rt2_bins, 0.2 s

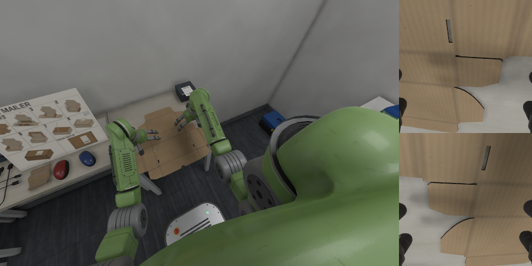R 579 -205 836, 32 16 -93, -15 98 12, 121, tips 19 -69 147, 18 68 146, -18 68 146, -18 -69 147. L 571 52 834, 35 -15 -93, 6 99 -14, 126, tips 19 74 147, 18 -74 146, -18 -74 147, -18 74 146. Base. Camera 97 -33 1480, 49 -26 -83, -46 -89 0

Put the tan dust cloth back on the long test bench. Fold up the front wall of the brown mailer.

0 136 138 129 117 133 167 37 128 131 129 128 124 129 128 124 129 128 133 129 109 121 131 130 122 130 0 128 128 128 128 128 128 128 128 128 128 128 128 128 128 128
